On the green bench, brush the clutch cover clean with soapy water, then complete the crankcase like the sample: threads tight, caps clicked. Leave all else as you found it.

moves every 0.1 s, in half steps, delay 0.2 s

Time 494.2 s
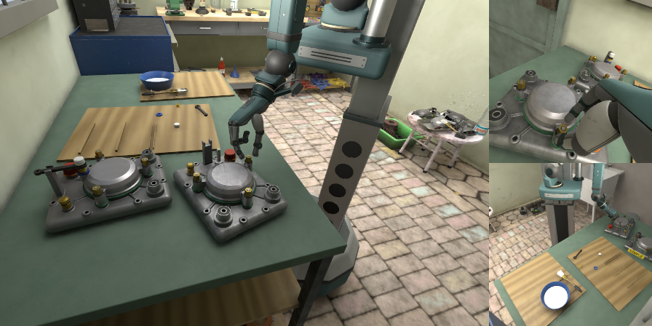C536 R508592386514592463407500463011t515528625i516565625m507544571e533457427

R505484517500502500500m500500502
R504494508
hold
hold
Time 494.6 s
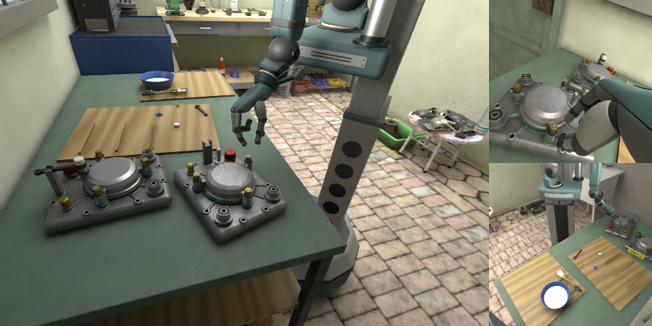C536 R509586390514592463406500465011t515528625i515565625m507544573e535452431

hold
R499500497504490506500
R499500496509478516500
R501500492518462528500
R504502489523452538500
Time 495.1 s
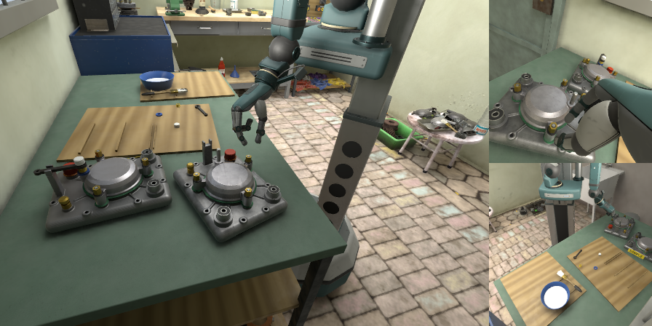C536 R509586391513592464407499463011t515528625i515565625m507544574e535452431

R505502487525446543500
R505504487526444546500
R505504487526444546500
R509504488526446546500
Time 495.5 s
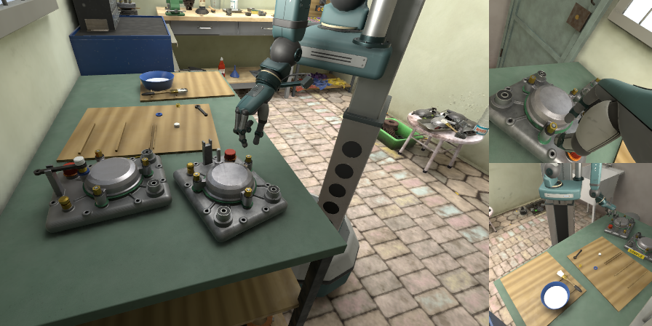C536 R509587389498598480425486435011t515528625i515565625m507544574e536452430

R509506488525446547500
R508506490525448547500
R508506490525448549500
R507508492525450549500
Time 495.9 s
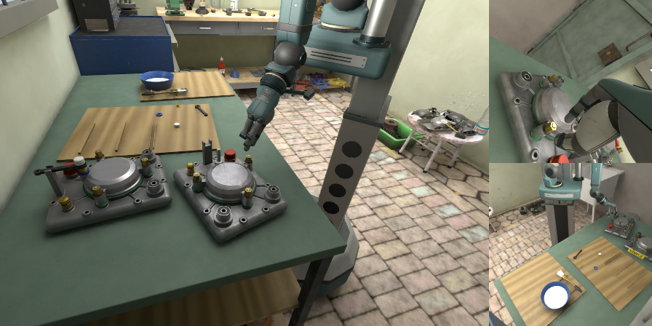C536 R509587387471595493462482409011t515528625i515565625m507544574e537454426

R506518494524452547500
R505526493520458544500
R503534497513472528500
R503534499506488513500
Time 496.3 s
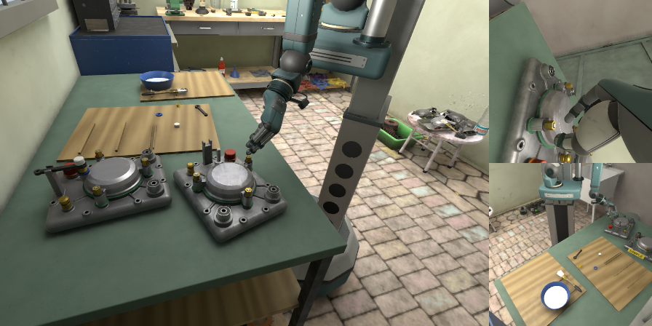C536 R509589386442581493502493400011t515528625i515565625m507544574e538458422

R502522501
hold
R500500500
hold
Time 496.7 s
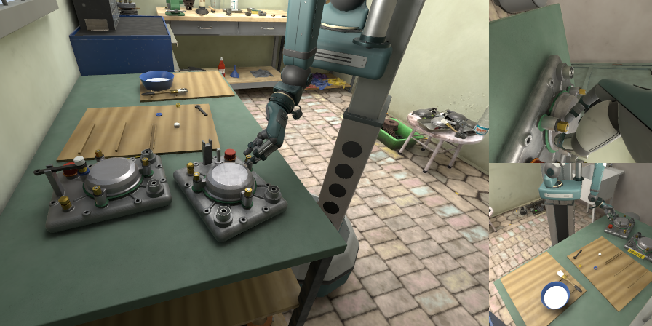C536 R509595385433574490514500401011t515528625i515565625m507544574e537465418

Rt501506500i500496500
hold
Rt500506500i500496500
Rt500505500i500496500
Rt500505500i501496500
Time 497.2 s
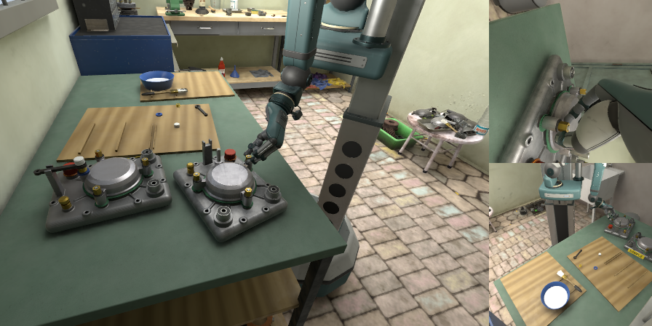C536 R509595385433574490514500401006t515532625i516562625m507544574e537465418

Rt501507498i501494498
Rt502521491i503480491m500500497
Rt504533483i506468483
Rt505537480i507466481m500500497
R500498500501506492500i507466481m500500497
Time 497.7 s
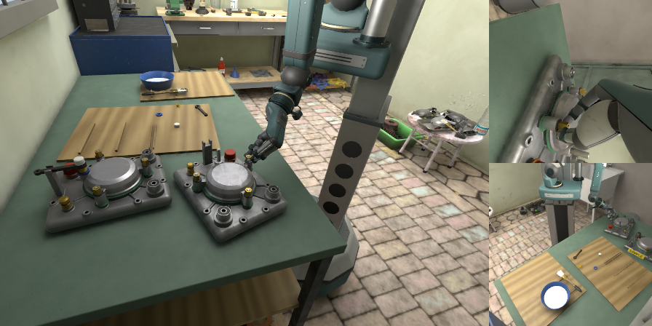C536 R509595385433574490514500401000t515537624i516559625m507544573e537465418

R498496499502512482500m500500497
R496496499502522471500m500500497
R494496498501530462500m500500497
R494494498500534460500
